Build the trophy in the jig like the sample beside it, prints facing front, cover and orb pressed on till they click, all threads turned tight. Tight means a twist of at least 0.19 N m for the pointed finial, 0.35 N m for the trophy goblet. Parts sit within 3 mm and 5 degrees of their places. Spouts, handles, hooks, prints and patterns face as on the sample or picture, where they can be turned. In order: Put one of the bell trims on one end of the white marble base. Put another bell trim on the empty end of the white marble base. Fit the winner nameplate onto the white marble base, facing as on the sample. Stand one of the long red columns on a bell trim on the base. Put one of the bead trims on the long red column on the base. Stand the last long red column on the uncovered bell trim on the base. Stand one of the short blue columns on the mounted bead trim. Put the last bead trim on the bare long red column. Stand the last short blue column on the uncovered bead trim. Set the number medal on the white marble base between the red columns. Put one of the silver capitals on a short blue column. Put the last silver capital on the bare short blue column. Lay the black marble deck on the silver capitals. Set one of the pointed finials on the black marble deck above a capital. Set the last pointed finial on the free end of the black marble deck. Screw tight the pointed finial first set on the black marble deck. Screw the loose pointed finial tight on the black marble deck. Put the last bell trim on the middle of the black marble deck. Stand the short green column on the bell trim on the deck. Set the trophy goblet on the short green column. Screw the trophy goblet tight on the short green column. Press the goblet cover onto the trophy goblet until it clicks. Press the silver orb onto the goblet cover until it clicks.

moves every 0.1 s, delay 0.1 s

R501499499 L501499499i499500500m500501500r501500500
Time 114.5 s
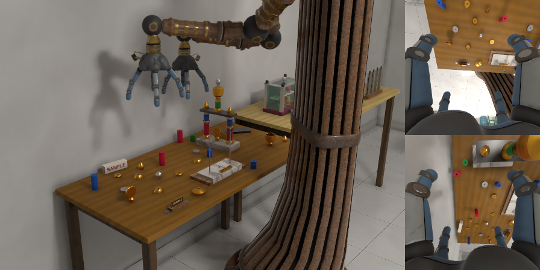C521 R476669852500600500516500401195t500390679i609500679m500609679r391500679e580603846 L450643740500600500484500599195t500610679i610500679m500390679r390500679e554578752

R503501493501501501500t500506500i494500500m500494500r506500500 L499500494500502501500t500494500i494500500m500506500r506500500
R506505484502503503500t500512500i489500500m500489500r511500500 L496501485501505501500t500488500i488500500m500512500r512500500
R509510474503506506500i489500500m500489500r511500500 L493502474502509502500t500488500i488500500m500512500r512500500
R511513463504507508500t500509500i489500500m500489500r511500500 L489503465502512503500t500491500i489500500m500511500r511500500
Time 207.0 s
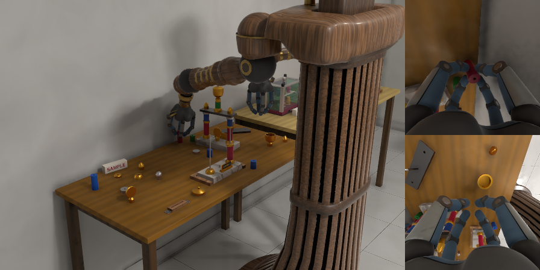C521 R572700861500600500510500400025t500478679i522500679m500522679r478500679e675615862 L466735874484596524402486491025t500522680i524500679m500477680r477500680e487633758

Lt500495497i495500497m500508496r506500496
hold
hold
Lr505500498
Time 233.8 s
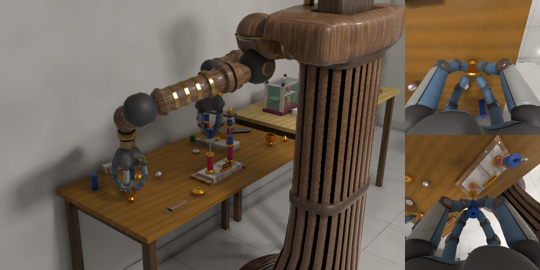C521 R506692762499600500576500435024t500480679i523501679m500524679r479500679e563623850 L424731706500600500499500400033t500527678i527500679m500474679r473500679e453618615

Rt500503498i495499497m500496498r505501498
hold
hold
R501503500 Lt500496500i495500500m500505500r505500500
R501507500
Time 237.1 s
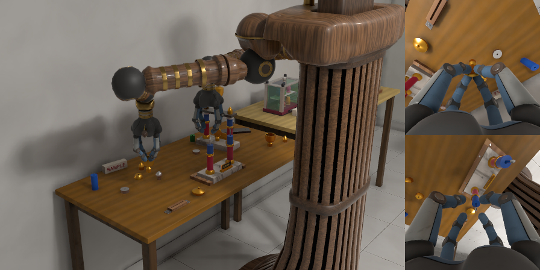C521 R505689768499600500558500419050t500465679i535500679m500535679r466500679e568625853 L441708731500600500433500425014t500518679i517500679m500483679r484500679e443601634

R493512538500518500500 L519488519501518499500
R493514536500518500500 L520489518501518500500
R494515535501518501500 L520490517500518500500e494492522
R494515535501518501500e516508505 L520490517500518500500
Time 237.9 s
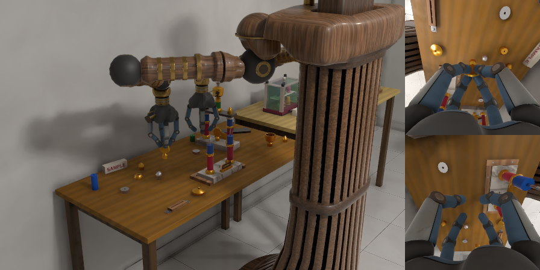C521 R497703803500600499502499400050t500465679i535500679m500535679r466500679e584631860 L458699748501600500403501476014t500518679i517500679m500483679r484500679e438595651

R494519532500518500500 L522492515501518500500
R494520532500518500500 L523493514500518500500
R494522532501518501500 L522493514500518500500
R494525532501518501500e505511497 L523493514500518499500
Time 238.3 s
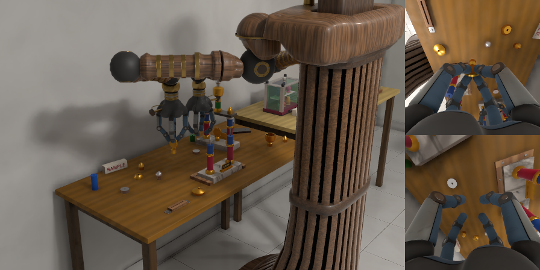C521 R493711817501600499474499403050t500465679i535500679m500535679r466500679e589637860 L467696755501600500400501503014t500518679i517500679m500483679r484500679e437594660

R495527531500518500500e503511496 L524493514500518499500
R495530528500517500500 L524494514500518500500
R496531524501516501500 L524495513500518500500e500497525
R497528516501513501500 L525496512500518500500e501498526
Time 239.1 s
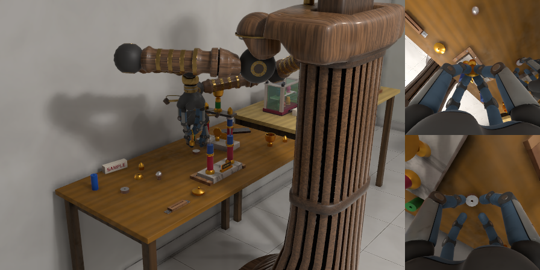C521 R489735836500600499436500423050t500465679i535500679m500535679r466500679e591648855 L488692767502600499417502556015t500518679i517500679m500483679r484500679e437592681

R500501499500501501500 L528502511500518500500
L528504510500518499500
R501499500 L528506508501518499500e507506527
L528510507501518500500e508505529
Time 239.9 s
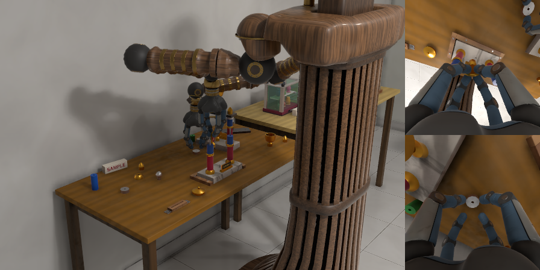C521 R489736836499600500435499424050t500465679i535500679m500535679r466500679e591649855 L510698775501600499456501590015t500518679i517500679m500483679r484500679e441597705

L514528501500517499500
L509527500501514500500
L505522500501511500500e504511507
L503515499501508500500e503506505
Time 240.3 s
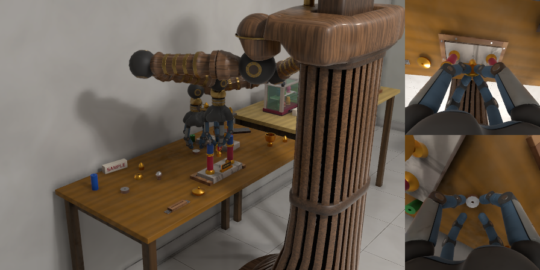C521 R489736836500600500435499424050t500465679i535500679m500535679r466500679e591649855 L517711777501600498483502599015t500518679i517500679m500483679r484500679e444605712

L501510499501505500500
hold
hold
L500499499500500500500
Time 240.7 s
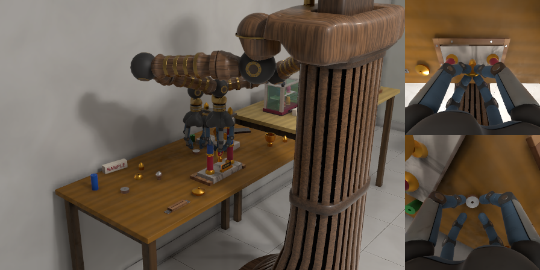C521 R489736836500600500435499424050t500465679i535500679m500535679r466500679e591649855 L518717777502600499492502600015t500518679i517500679m500483679r484500679e445607713

hold
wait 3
R500499498 L500500498
hold
hold
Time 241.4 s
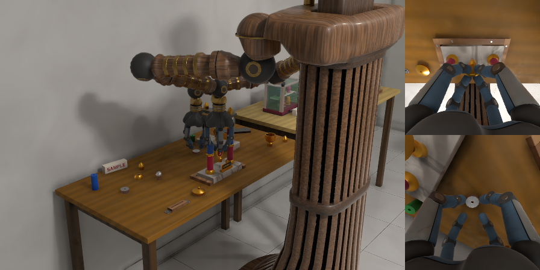C521 R489736836500600499435499424050t500465679i535500679m500535679r466500679e591649855 L518717776502600498492502600015t500518679i517500679m500483679r484500679e445607713

hold
R501501500 L501502500
R501503500 L501505500500500501500
R500506499 L501507499
R500508499 L501508499m501503499r505502497
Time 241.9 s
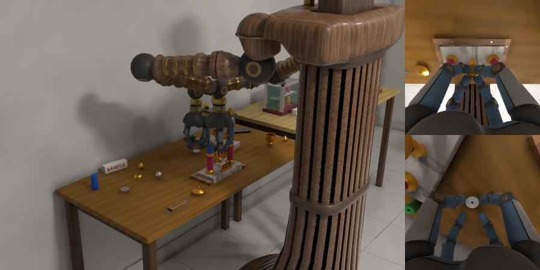C521 R489737836500600499435499424050t500465679i535500679m500535679r466500679e591649855 L518718777501600498492502600015t500518679i517500679m500483679r484500679e445608714

R501510499501500500500 L501508499
R501511500 L501506499
R500511500 L500504499
R500509499 L500503499
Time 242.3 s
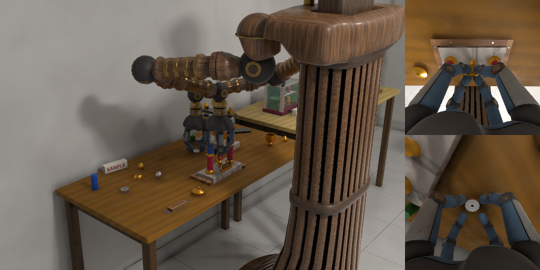C521 R489742836500600500435500424050t500465679i535500679m500535679r466500679e591651853 L518721777501600498492502600015t500518679i517500679m500483679r484500679e446610714

R501507499
R501504499e496499499
hold
Rr499499500
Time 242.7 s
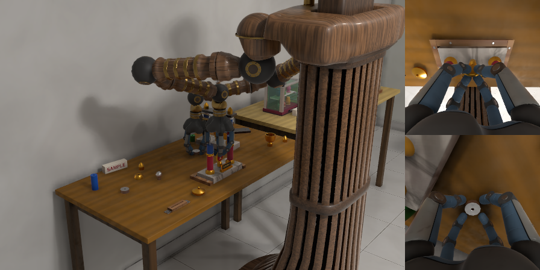C521 R489745836500600500435500424050t500465679i535500679m500535679r466500679e590652853 L518722777501600498492502600015t500518679i517500679m500483679r484500679e446611714

Ri500499500
hold
Rt500502500i498499500m500498500r503500500 L501500500
Rt500505500i496500500m500496500r505500500 L501501500i495498498m502504498r505503498
L500503499
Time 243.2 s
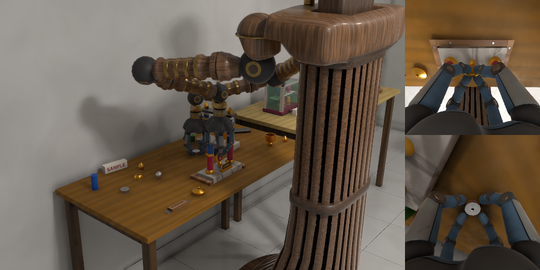C521 R489745836500600500435500424050t500466679i535500679m500535679r465500679e590652853 L518722777501600498492502600015t500518679i517500679m500483679r484500679e446611714

Rt500505500i496500500m500496500r505500500 L500504499
Rt500505500i496500500m500496500r505500500 L501503499t500498499i496498498m502503498r504502498
Rt500505500i496500500m500496500r505500500 Lt500499499i499499499m501501499r501500499
Rt500505500i496500500m500495500r505500500 L501500499t500501500i501500500m500499500r499500500
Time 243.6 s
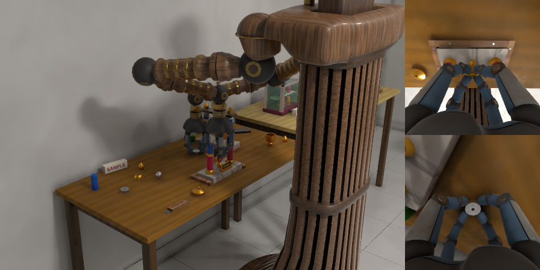C521 R489745836500600500435500424039t500472679i531500679m500530679r471500679e590652853 L518724777501600498492502600015t500518679i517500679m500483679r484500679e446612715

Rt500501500i495500500m500499500r505500500 Li502500500m500498500r499500500
Rt500502499i497500499m500497499r503500499 Lt500502500i502500500m500498500r498501500
Rt500503498i496500498m500495498r505500497 Lt500503500i503500500m500497500r497501500
Lt500506500i506499500m500494500r492501499
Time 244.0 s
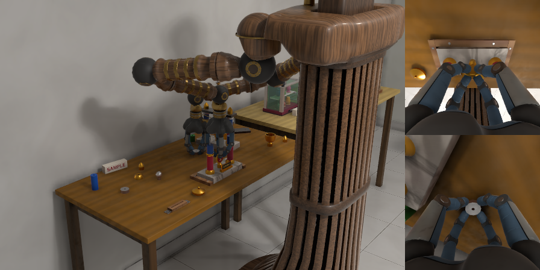C521 R489745836500600500435500424036t500473679i528500679m500529679r474500680e590652853 L518724777501600498492502600018t500519679i519501679m500482679r483499679e446612715

hold
Rm500496498 Lt500503500r495500500
R501501499 Li502500500
hold
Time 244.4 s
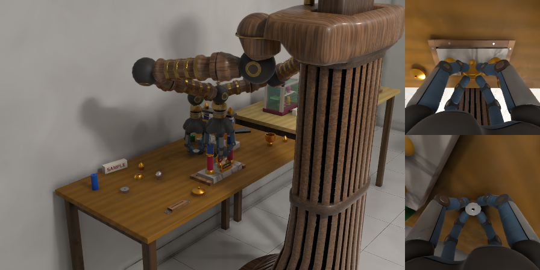C521 R489745836500600500435500424035t500474679i528500679m500528679r474500679e590652853 L518724777501600498492502600029t500525679i524500679m500476679r475500679e446612715

hold
R501500499 L500498499
R501498499 L500495499
R501497499 L500490499
R501495499 L501484499500499500500t500503500i503500500m500497500r497500500
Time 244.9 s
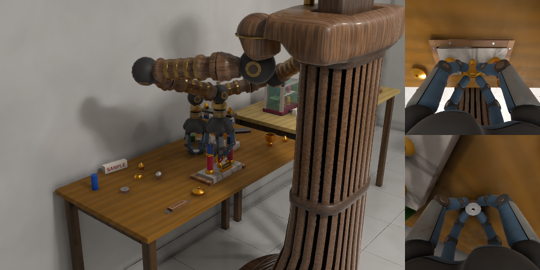C521 R489745836500600500435500424035t500474679i528500679m500528679r474500679e590652853 L518723777501600498492502600029t500525679i525500679m500476679r475500679e446612714

R501495499 L500473499500496501500t500508500i508500500m500491500r492500500
R501494498 L497463500500493501500t500510500i510500500m500490500r490500500e496477496
R502484497 L491457500500490500500e494471490
R505473496 L484455500500488500500
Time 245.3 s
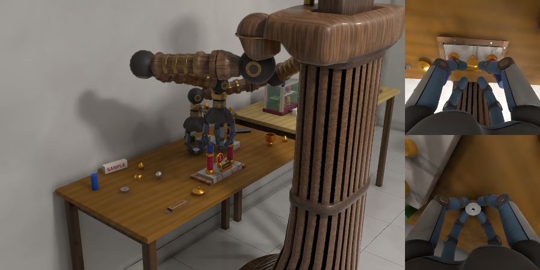C521 R489742836500600500435500424035t500474679i528500679m500528679r474500679e590651853 L517710777500600499484501599045t500533679i532500679m500468678r468500679e445605713

R510466492 L474459499500486500500
R514463487 L465466498499485500500
R516463483e508488509 L457476496499485500500
R517465480e507488508 L452486495500485500500
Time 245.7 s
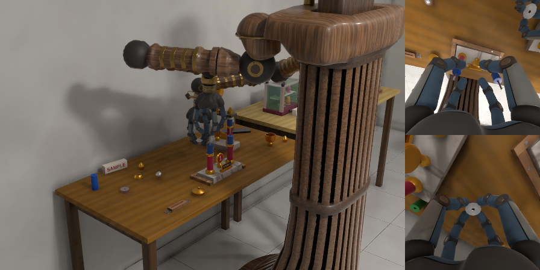C521 R493729833499600500435500424035t500474679i528500679m500528679r474500679e595647857 L506694777500600499466501594050t500535679i535500679m500466679r465500679e441593702

R518468477e507491506 L450495493500484500500
R518469475e505493505 L450501490500483500500
R518469473e503494504 L451507487500483501500
R517470472e500494503 L452510485500483501500
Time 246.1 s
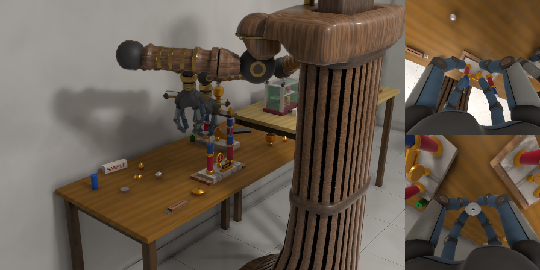C521 R501715824499600501435500424035t500474679i528500679m500528679r474500679e599643861 L485691773501600499444502583050t500535679i535500679m500466679r465500679e437590686

R515472470e496494502 L454512484500483501500
R514473469 L455515483500483501500
R512473467 L456517481500483501500e499508474
R510473466e485492499 L458518480500483501500e500509475
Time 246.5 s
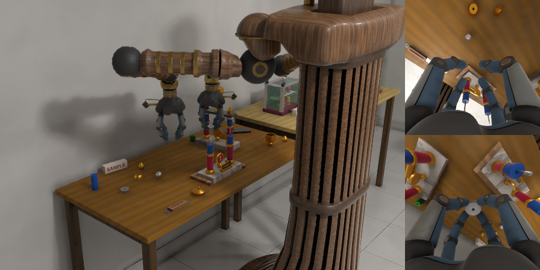C521 R509701809499600501435500424035t500474679i528500679m500528679r474500679e599641862 L461698765501600499423502563050t500535679i535500679m500466679r465500679e436593672

R509475465e481477504 L459519479501483501500e501511476
R507476463499500500500e478475503 L461521477500483501500
R504477463r504501498e475482498 L462521476500483501500
R503479462e470474497 L463522475500483501500
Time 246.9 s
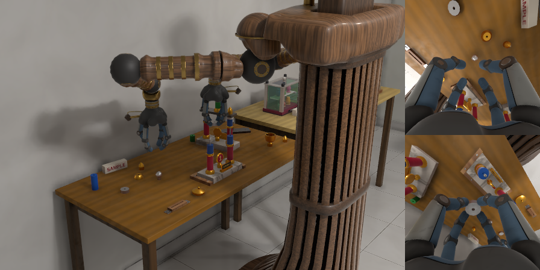C521 R512690794498600500435499424035t500474679i528500679m500528679r474500679e591633862 L443707755501600499409501541050t500535679i535500679m500466679r465500679e437597660

R500481461e467476494 L464523473500484501500
R497483460e465487488 L466524473500485501500
R494488460e465496484 L469526472500485501500
R493494463e467499482 L470526472500485501500
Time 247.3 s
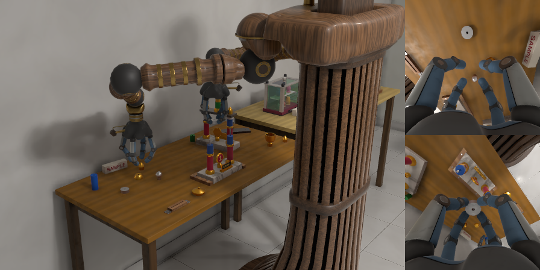C521 R511682777499600500435499424035t500474679i528500679m500528679r474500679e577624859 L427718743501600499402501517050t500535679i535500679m500466679r465500679e438603650

R492501468 L475526474500487501500
R492508475 L479525477500489502500
R495513484 L485522482500491502500
R498515491 L490519487500494501500
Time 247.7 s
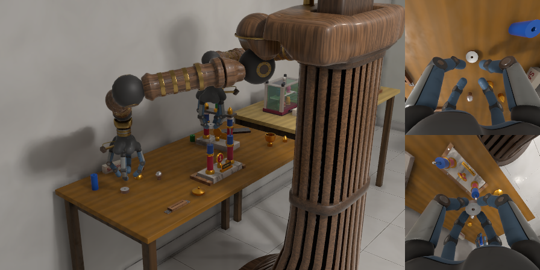C521 R507684763499600500435500424035t500474679i528500679m500528679r474500679e564625851 L416730732501600500400501498050t500535679i535500679m500466679r465500679e441611643

R500512497 L496514493500496501500
R501508499 L499508497500497501500
R501503500 L501503499
hold
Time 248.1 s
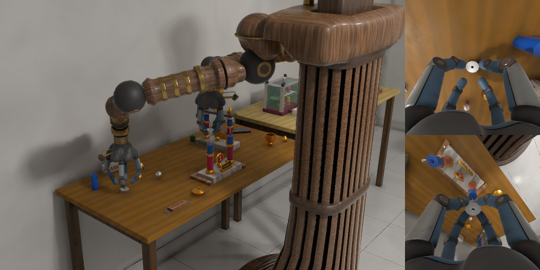C521 R507689762499600500435499424035t500474679i528500679m500528679r474500679e563628849 L414736729500600500400500492050t500535679i535500679m500466679r465500679e442615641

hold
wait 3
R502500501t500502499i496500498r503500499 L501498501
hold
hold
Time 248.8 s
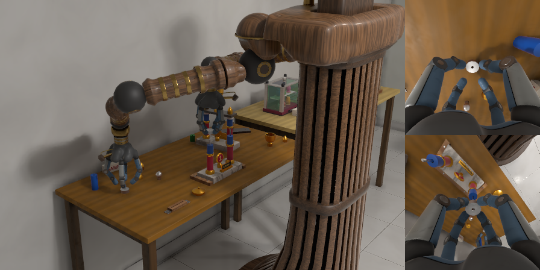C521 R507689762499600500435499424035t500474679i528500679m500528679r474500679e563628849 L414736729500600500400500492050t500535679i535500679m500466679r465500679e442616641

R502499500
hold
Rr504500498 L502499500
R502502500 L502501500
R502505500 L501503500
R501508500 L501506500
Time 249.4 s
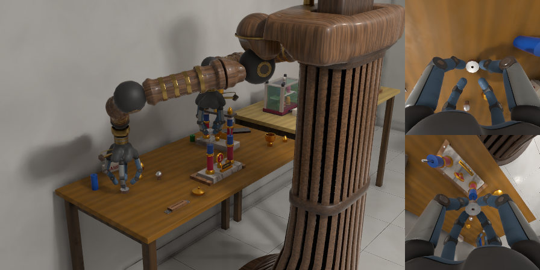C521 R507689762499600500435499424035t500474679i528500678m500528679r474500679e564629849 L414736729500600500400500492050t500535679i535500679m500466679r465500679e442616642

R501508500 L501508500e500506505
R502507500 L501510500e500506506
R502506500 L502511500e500508507
R501505500 L502511500e501509504
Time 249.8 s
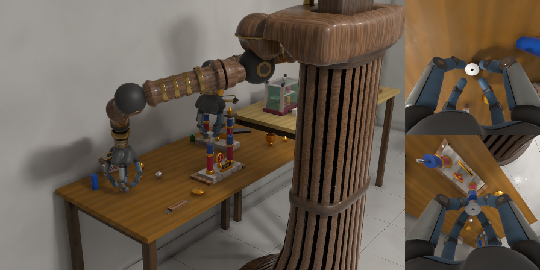C521 R507693762499600500435499424035t500474679i528500678m500528679r474500679e564631849 L414740729500600500400500492050t500535679i535500679m500466679r465500679e442618643

R501503500 L501509500e501509504
R502501500 L501506500e500505505
R502500500 L502504500e500504504
hold
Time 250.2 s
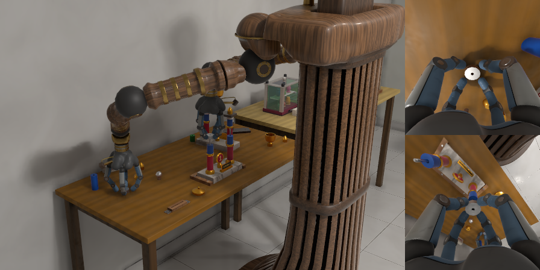C521 R507695762499600500435499424035t500474679i528500678m500528679r474500679e565631849 L414745729500600500400500492050t500535679i535500679m500466679r465500679e442621644

hold
R501502500 L501501500t500495500i495500500m500504500r505500500
R501505500
R501508500 Lt500495500m500504500r505500500
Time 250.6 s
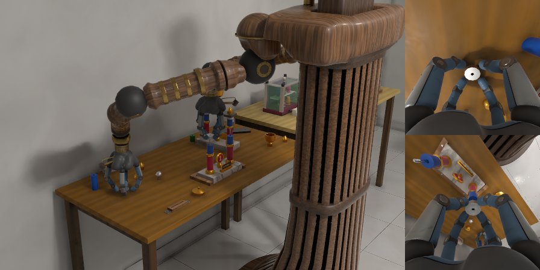C521 R507695762499600500435499424035t500474679i528500678m500528679r474500679e565632849 L414745729500600500400500492050t500535679i535500679m500466679r465500679e442621644

R501511500 Lt500495500i495500500m500505500r505500500
R501512500 Lt500495500i495500500r505500500
R502511500e502503500 Lt500495500i495500500m500504500r505500500
R502509501 Lt500498500i495500500m500501500r505500500
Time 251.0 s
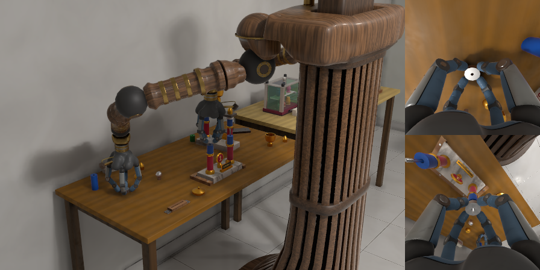C521 R507700762499600500435499424035t500474679i528500678m500528679r474500679e566634848 L414745730500600500400500492037t500528679i529500679m500471679r472500679e442621644

R501506500 Lt500498499i497500499m500503499r503500499
R501503500 Lt500497498i495500497m500505497r504500497
hold
Lr504500498
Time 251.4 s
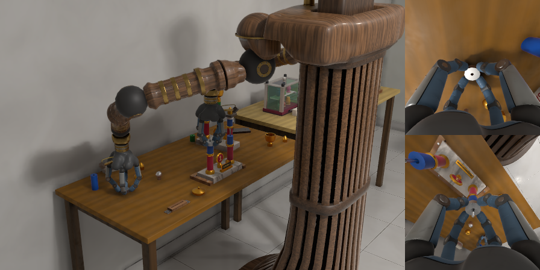C521 R507703762499600500435499424035t500474679i528500678m500528679r474500679e566635848 L414745729500600500400500492035t500527679i527500679m500472679r473500679e442621644

Lm500504499
Ri497499499r503500499 L502500499i496500499
Rt500501500i499500500m500499500r501500500 L502496499
R501500500t500499500i501500500m500501500r499500500 L503490500
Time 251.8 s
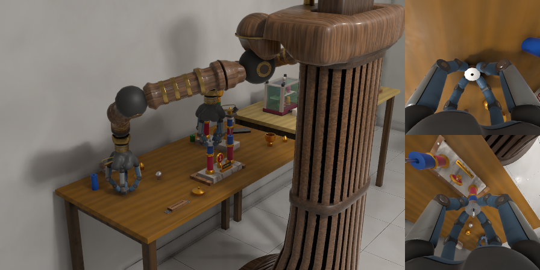C521 R507703762499600500435499424035t500474679i528500678m500528679r473500679e566635848 L414745729500600500400500492035t500526679i527500679m499472679r473500678e442621644

Rt500499500i501500500m500502500r499500500 L505479502m501504498
R502498500t500498500i502500500m500502500r498500500 L509470504
R502491500t500497500i503500500m500503500r497500500 L517466508
R502484500t500496500i504500500m500504500r496500500 L525466512m500504498e496480503
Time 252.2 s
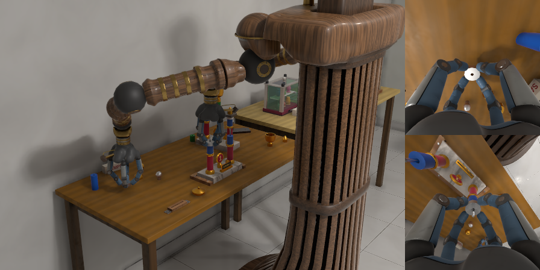C521 R507702762499600500435499424039t500472679i530500679m500530679r472500679e566635848 L416735731499600500400499492035t500526679i527500679m500472679r473500678e442616642

R501477500t500495500i503500500m500502500r495500500 L530469515e496482506
R502473501t500503500i497500500m500497500r503500500 L532472516e496485509
R508476505t500510500i491500500m500490500r510500500 L534475516
R516482510t500512500i488500500m500488500r512500500 L535477517
